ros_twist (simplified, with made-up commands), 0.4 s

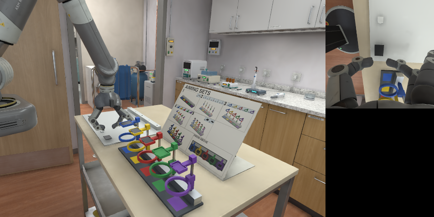R 435 -95 67, -1 0 -100, 96 -26 -1, 32, tips 0 -29 158, 30 124 157, 0 27 160, -30 124 157. Base. Camera -36 -833 431, 72 63 -29, 67 -74 5

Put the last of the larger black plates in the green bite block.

twist: {linear: {x: 0.001, y: 0.018, z: -0.025}, angular: {x: 0.00, y: 0.00, z: 0.00}}
gripper: {position: 0.032}
thumb: {thumb_x: 0.000, thumb_y: 0.000, thumb_z: 0.000}
index: {index_x: 0.000, index_y: 0.000, index_z: 0.000}
middle: {middle_x: 0.000, middle_y: 0.000, middle_z: 0.000}
ring: {ring_x: 0.000, ring_y: 0.000, ring_z: 0.000}
cmd_vel: {linear: {x: 0.000, y: 0.000}, angular: {z: 0.000}}
